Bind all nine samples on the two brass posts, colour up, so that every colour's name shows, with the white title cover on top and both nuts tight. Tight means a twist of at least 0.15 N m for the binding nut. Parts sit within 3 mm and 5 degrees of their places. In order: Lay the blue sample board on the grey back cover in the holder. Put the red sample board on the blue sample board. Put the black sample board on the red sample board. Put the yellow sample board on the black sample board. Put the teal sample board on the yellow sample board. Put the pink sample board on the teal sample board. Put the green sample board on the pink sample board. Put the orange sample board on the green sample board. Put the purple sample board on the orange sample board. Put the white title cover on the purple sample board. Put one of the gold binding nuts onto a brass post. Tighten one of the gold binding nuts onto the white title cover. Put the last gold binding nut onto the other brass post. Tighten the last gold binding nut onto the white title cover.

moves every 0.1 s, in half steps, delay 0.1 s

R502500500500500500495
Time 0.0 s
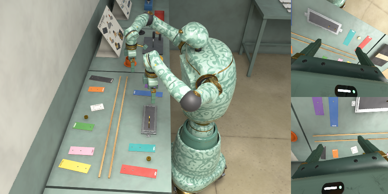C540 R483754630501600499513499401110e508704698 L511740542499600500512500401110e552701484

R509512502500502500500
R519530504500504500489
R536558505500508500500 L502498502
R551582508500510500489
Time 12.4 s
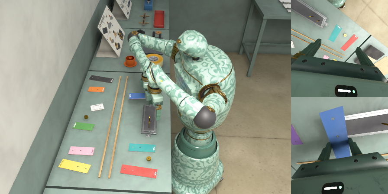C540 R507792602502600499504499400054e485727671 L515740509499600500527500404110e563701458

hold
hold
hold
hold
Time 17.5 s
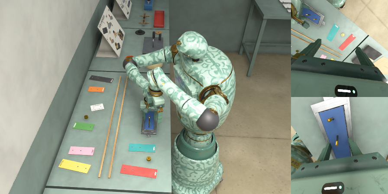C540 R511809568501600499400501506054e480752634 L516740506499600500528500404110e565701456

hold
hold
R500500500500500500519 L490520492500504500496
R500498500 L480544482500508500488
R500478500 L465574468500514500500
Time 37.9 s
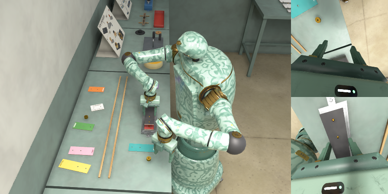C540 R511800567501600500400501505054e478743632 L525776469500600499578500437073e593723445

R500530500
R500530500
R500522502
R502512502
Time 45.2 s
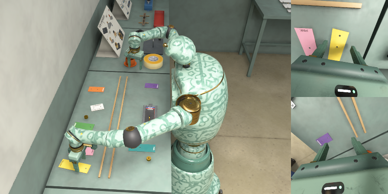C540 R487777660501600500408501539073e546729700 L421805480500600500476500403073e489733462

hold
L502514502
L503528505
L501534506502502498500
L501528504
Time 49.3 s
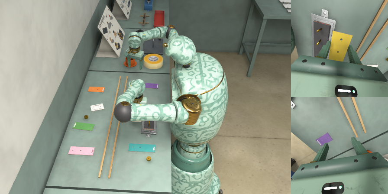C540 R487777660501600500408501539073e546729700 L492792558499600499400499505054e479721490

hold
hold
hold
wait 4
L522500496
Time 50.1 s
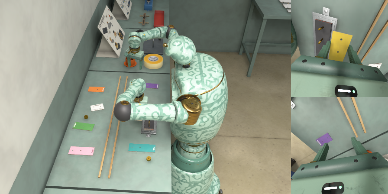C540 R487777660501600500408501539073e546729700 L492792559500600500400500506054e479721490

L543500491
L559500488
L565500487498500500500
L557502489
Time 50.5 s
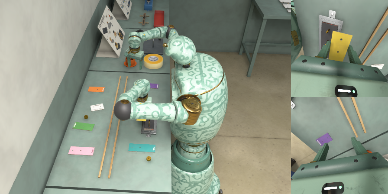C540 R487777660501600500408501539073e546729700 L501792557499600500400499506054e479719492

L541504492
L526506495
L512506498
L506508499
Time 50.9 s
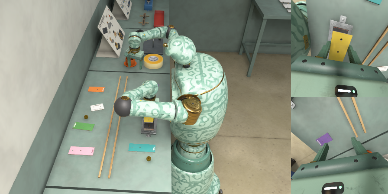C540 R487777660501600500408501539073e546729700 L509794556499600499400499506054e479718495

L502508500
L500508500
L500510500
L502518500
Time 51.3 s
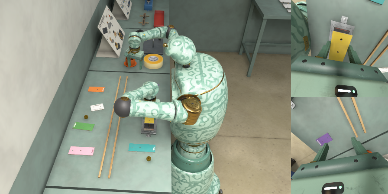C540 R487777660501600500408501539073e546729700 L509795556499600499400499506054e479719495

L502524500
L502528500
L500528500
L500528500
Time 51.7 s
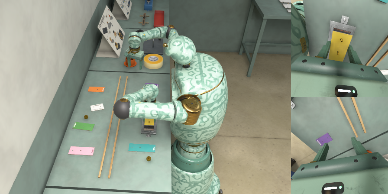C540 R487777660501600500408500539073e546729700 L509800556499600499400499506054e478723496

L500524500
L502518500
L500512500
hold
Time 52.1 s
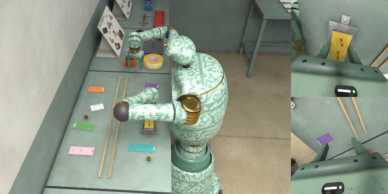C540 R487777660501600500408501539073e546729700 L509805556499600499400499506054e478727496

hold
hold
L500500500
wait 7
L500500500500500500519
hold
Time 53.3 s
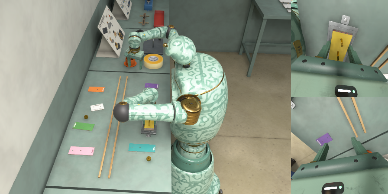C540 R487777660501600500408500539073e546729700 L509806556499600499400499506054e478728496

hold
hold
L502494500
L502476498
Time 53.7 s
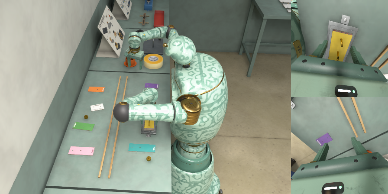C540 R487777660501600500408501539073e546729700 L509805556499600499400499506073e478728496

L499456496500504500500
L493442485500516500500
L488440470500534500500
L478462451500554500500
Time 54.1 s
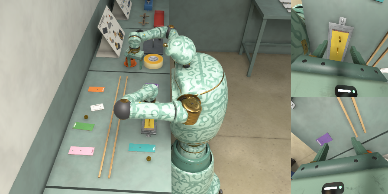C540 R487777660501600500408501539073e546729700 L508796554499600499401499514073e479721493

L470486439500570500500
L464500434500576500500e524538404
L463502436498576500500e528540413
L461500436498576500500
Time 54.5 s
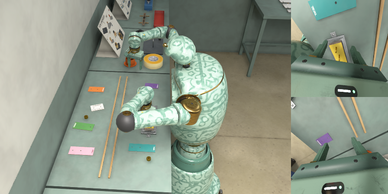C540 R487777660501600500408501539073e546729700 L502793541499600500420499560073e483723476

L462500434498576500500
L466504429500576500500
L470514429500576500500
L474532430500574502500
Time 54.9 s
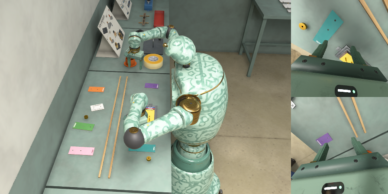C540 R487777660501600500408500539073e546729700 L494794525500600500470500595073e495732454

L479548435498570502500
L489552455498548502500
L495542476500524500500
L498524492500510500500
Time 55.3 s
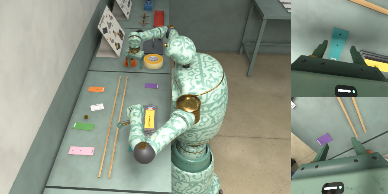C540 R487777660501600500408501539073e546729700 L491804515500600500506500600073e503741445

hold
hold
hold
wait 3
L502514500
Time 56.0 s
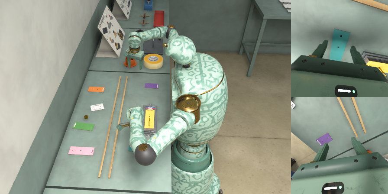C540 R487777660501600500408500539073e546729700 L490805515499600499507501600073e504741445

L502528500
L500534500498498500500
L500530502
L500522502
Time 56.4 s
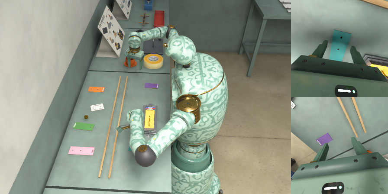C540 R487777660501600500408500539073e546729700 L491810515500600498506502600073e503745446

L502512500
L500504498
hold
hold
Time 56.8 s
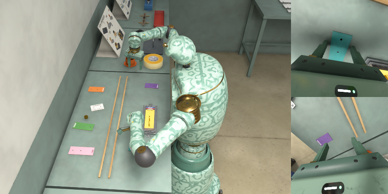C540 R487777660501600500408500539073e546729700 L490813515499600498506502600073e503746446

L502500502500500502460
L502500500500500502460
L502500500500500500460
L500498500500500500490
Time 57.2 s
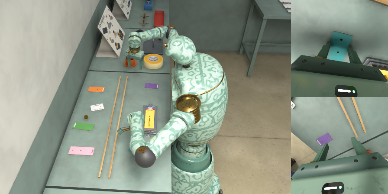C540 R487777660501600500408500539073e546729700 L491813515499600498506502600054e504746446

L500498500500500500490
L500500500500500500490
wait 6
L502500500
hold
hold
L502476502500498500500
L504452507500492500500
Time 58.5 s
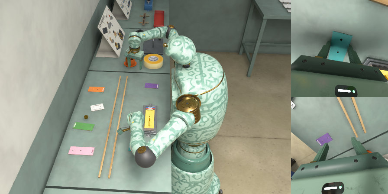C540 R487777660501600500408501539073e546729700 L491813515499600499506501600054e503745446

L507432533500470500500
L512428563500444500500
L516436580500430500500
L517450584500424498500
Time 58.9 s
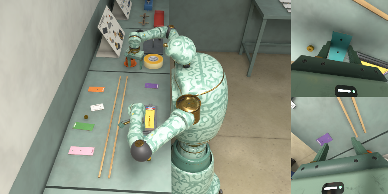C540 R487777660501600500408500539073e546729700 L492801522498600499484501599054e497738451

L517468584500422498500
L517482586502422500500
L519492586502422500500
L519496586502422500500
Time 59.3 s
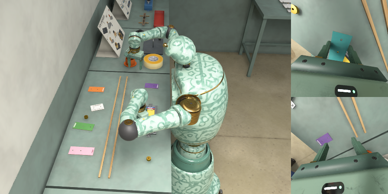C540 R487777660501600500408500539073e546729700 L495793540499600498434501575054e484728470

L517500586502422500500
L517500584502424502500
L514498571502434500500
L511498555502450500500
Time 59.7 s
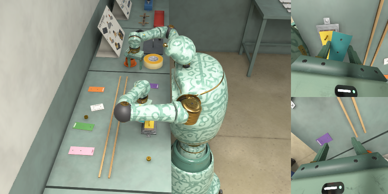C540 R487777660501600500408501539073e546729700 L499793560499600498403499523054e479719496

L506500529502472500500
hold
hold
hold
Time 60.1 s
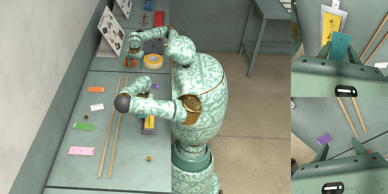C540 R487777660501600500408500539073e546729700 L500793565500600499400500505054e479718500

hold
hold
hold
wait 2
L512500489
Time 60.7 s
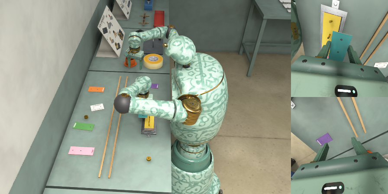C540 R487777660501600500408501539073e546729700 L500793565500600499400500505054e479718500

L524500477
L534500467
L537500462
L532500467
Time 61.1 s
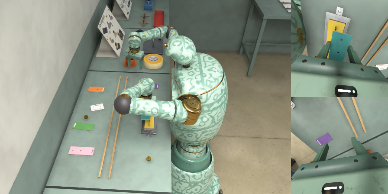C540 R487777660501600500408501539073e546729700 L506793559499600499400499505054e479717496

L522500477
L514502487
L507504495
L504506497
